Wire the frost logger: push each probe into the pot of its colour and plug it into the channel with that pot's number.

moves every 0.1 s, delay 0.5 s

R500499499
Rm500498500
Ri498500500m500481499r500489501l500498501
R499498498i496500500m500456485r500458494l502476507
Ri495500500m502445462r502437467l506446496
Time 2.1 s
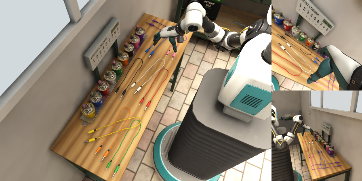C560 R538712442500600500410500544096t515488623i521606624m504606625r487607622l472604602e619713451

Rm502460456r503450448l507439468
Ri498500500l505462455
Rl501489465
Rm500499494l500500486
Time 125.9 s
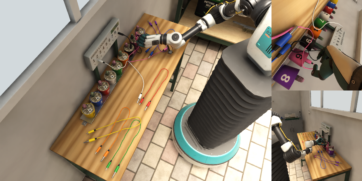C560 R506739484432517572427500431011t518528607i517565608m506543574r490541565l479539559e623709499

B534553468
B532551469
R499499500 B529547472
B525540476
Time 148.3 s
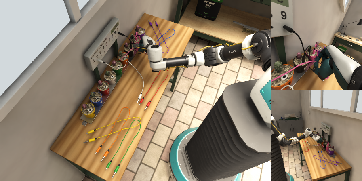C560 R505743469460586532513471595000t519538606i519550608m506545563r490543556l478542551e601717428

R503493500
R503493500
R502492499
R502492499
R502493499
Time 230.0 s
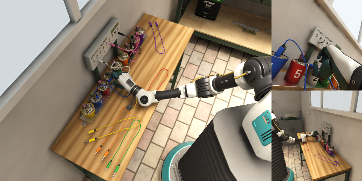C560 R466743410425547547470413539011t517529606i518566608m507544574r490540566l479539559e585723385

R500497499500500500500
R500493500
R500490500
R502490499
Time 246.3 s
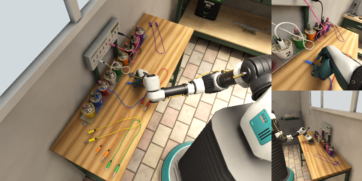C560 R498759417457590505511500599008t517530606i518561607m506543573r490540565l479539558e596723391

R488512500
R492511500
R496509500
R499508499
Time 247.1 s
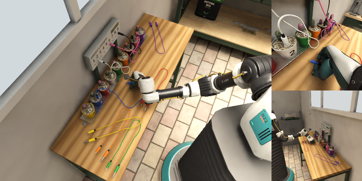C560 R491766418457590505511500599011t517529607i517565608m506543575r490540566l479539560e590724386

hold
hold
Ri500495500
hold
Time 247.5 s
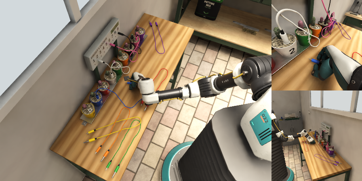C560 R491768418456590505511500599011t518529606i517565608m506543575r490540566l479539560e590725386

Rt499501500i500495500
Rt500499500i500499500
Rt500506497i501494497m500500498r500500499l500500499
Rt502514492i503487492m500500497r500500497l500500497
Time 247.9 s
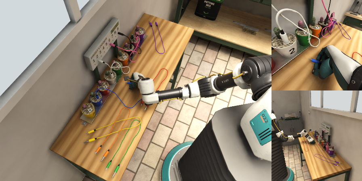C560 R491768418456590505511500599003t518534606i518560608m506543575r490540566l479539560e590725386

Rt502519488i504483488m500500497l501500497
Rt502518489m500500497r500500497
Rt502519489i504482489m500500497r500500497l501501497
R500500499t502519489m500500497
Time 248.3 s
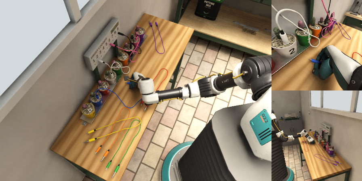C560 R491768418457590505511500599002t518534606i519557607m506543574r490540566l479539559e590725386

Ri504481488m500500497r500500497l500500498
Rm500500497r500500497l500500498
R500499499
R500492499m500500497r500501498l500501498
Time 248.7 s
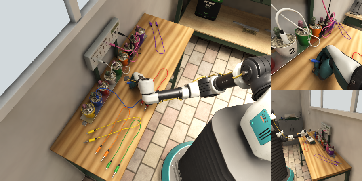C560 R491768418457590505511500599000t518536605i519557607m506543570r490540562l479539556e590725386

R500483500
R501476501501501500500t502516491i503485490m500501497r500501498
R503474502503501499500t501511494i502489493l500501498
R507473507507502498500t501508496i502491495m500501498r499501498
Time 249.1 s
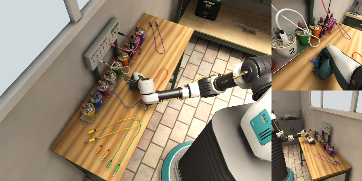C560 R491768418457590505511500599000t518536606i519556608m506543566r490540559l479540553e590725386

R511472512512504496500m500501499l500501499
R515469518517506494500t501509495r499502500
R517465523521507493500t501510495i500490494r500502500
R520464526524507492500t502512493i501488492
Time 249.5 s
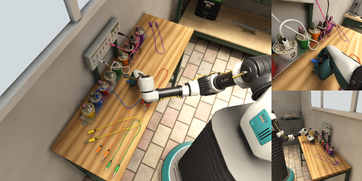C560 R492760419457590507512498599000t518536606i520556608m506544563r491541557l479541551e590723388

R521464526525508492500t502514492i502487491
R521465526525508492500t502516490i503485490
R520464527525508492500t503518489i504484489
R521465527525508492500t503520488i504482487
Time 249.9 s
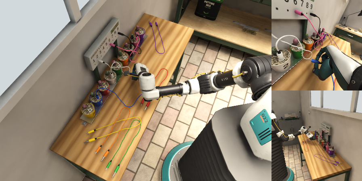C560 R498747427465589530518475595000t518535606i520556608m506545562r490543556l478542550e589723390

R520466526524508492500
R519469525522507493500t502521487i504481486
R516471522520506494500t502519489i504482488
R513478517515505495500t502515492i503485491r500500499
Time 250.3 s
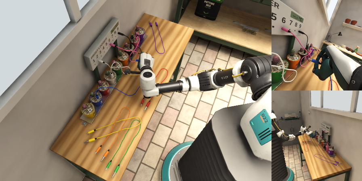C560 R507732440480575563523441577000t518535606i519556608m506545562r490543556l478542550e590720394

R509484512511504496500t501510495i502489494m500500499r500501499
R506490506506502498500t501509495i502490494
Rm500500501
R500498499501500500500m500500501
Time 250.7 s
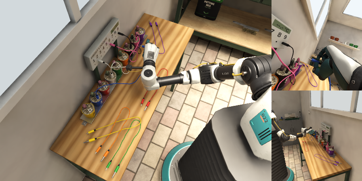C560 R515719452495552585522417552000t518536606i519556608m506545562r490543556l478542550e592716402

hold
hold
hold
Rr500499501 B501501500
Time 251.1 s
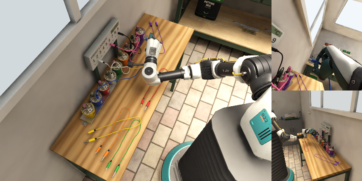C560 R518714456499543590521412543000t518536606i519556608m506545561r490544555l478542550e593714406

B507506500
B516515500
B526523500
B534530500
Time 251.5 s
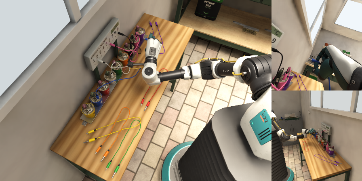C560 R518714456499543590521412542000t518536606i519556608m506545562r490544555l478542550e593714405

B540535500
B544540500
B546542500
B546541500
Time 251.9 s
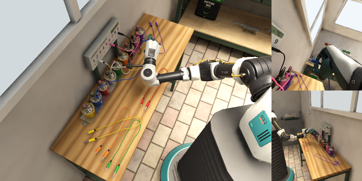C560 R514714450499543590521412542000t518536606i519556608m506545562r490543556l478542550e587714398

B544539500
B540536499
B534531499
B528525500
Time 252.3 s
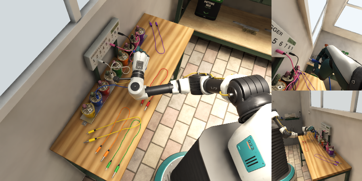C560 R497714428499543590521412542000t518536606i519556608m506545562r490543556l478542550e572714378

B519517501
B509508500
hold
hold
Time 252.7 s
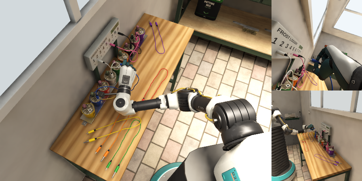C560 R483714409500543590521412542000t518536606i519556608m506545562r490543556l478542550e558714359

hold
hold
R498497494500500500500
hold
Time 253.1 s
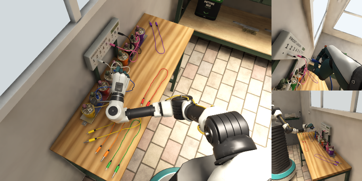C560 R479714404500543590521412542000t518536606i519556608m506545562r490543556l478542550e554714354

hold
hold
hold
hold
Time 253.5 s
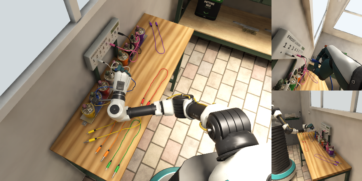C560 R479714404499543590521412542000t518536606i519556608m506545562r490543556l478542550e554714354

hold
hold
hold
hold
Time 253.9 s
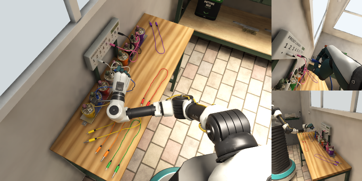C560 R479714404500543590521412542000t518536606i519556608m506545562r490543556l478542550e554714354

hold
R499502497499502498500
R496505496498504497500
R485505502499503497500
R474503510
R471502513
